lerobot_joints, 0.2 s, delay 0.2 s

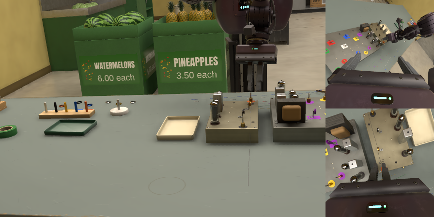R joints 109 17 -116 97 -73 -9 10, 554 -87 86, 39 -16 -91, -38 -93 0, 11. L joints 86 73 -69 101 -63 39 -91, 517 208 266, 19 -79 -58, -77 -49 41, 110. Torso joints 657. Camera 1713 -299 422, -95 -5 -31, -2 100 -9
{"right_j1.pos": 109.1, "right_j2.pos": 17.0, "right_j3.pos": -115.6, "right_j4.pos": 96.5, "right_j5.pos": -72.8, "right_j6.pos": -8.8, "right_j7.pos": 10.5, "right_grip.pos": 10, "left_j1.pos": 86.4, "left_j2.pos": 72.8, "left_j3.pos": -68.9, "left_j4.pos": 101.5, "left_j5.pos": -63.4, "left_j6.pos": 38.8, "left_j7.pos": -91.1, "left_grip.pos": 100, "t1.pos": 656.6}

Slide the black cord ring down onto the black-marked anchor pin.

{"right_j1.pos": 109.1, "right_j2.pos": 16.5, "right_j3.pos": -115.2, "right_j4.pos": 96.3, "right_j5.pos": -73.9, "right_j6.pos": -8.5, "right_j7.pos": 12.5, "right_grip.pos": 10, "left_j1.pos": 86.4, "left_j2.pos": 72.7, "left_j3.pos": -68.9, "left_j4.pos": 101.5, "left_j5.pos": -63.4, "left_j6.pos": 38.7, "left_j7.pos": -91.1, "left_grip.pos": 100, "t1.pos": 656.7}
